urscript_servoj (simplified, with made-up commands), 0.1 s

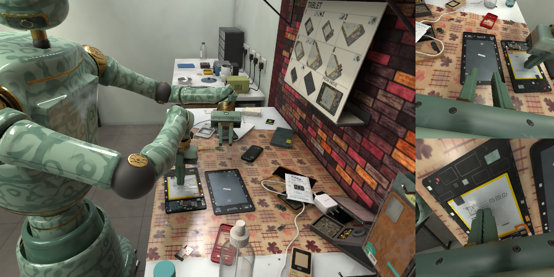R joints 83 5 -87 91 111 -122 37, 448 17 19, 0 -13 -99, 100 0 0, 1. L joints 63 36 -42 75 134 -90 -44, 593 141 102, 1 -85 -52, -100 0 -1, 24. Torso joints 223. Base. Camera 567 -655 553, -4 87 -48, 100 5 1
right: servoj([1.4406, 0.0910, -1.5224, 1.5904, 1.9314, -2.1301, 0.6507])
right: rq_move(254)
left: servoj([1.0926, 0.6219, -0.7405, 1.3115, 2.3358, -1.5726, -0.7632])
left: rq_move(199)
set_torso([0.223])
set_base([0.000, 0.000, 0.0000])

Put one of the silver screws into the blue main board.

right: servoj([1.4715, 0.1138, -1.4900, 1.6129, 1.9693, -2.1260, 0.6383])
right: rq_move(245)
left: servoj([1.0948, 0.6062, -0.7484, 1.3297, 2.3111, -1.5504, -0.7448])
set_base([0.000, 0.000, -0.0001])
